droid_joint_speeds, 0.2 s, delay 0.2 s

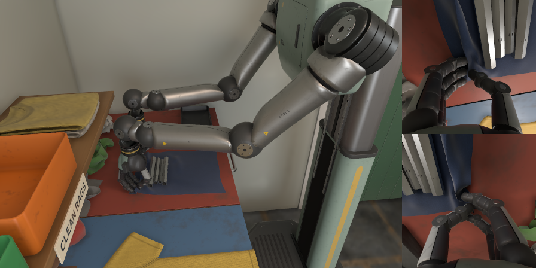R joints 30 -5 -12 67 12 -95 1, 628 -132 819, 2 0 -100, 100 0 2, 0, tips 0 0 140, 23 -4 141, 0 16 147, -23 -5 141. L joints 33 -10 -13 60 -11 -94 6, 623 55 816, 0 0 -100, -93 36 0, 1, tips 0 7 140, 23 -12 145, 0 -11 144, -23 -11 144. Torso joints 812. Base. Camera 444 830 1511, -5 -84 -54, -100 7 -3

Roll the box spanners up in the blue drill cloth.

[0.00, 0.00, 0.00, -0.01, 0.00, 0.00, 0.00, 1.00, 0.000, 0.000, 0.000, 0.000, 0.000, 0.000, 0.000, 0.000, 0.000, 0.000, 0.000, 0.000, 0.00, 0.00, 0.00, 0.00, 0.00, -0.01, 0.00, 0.92, 0.000, -0.007, 0.000, 0.000, 0.001, 0.004, 0.000, -0.005, 0.004, 0.000, -0.005, 0.005, 0.000, 0.000, 0.000, 0.00]
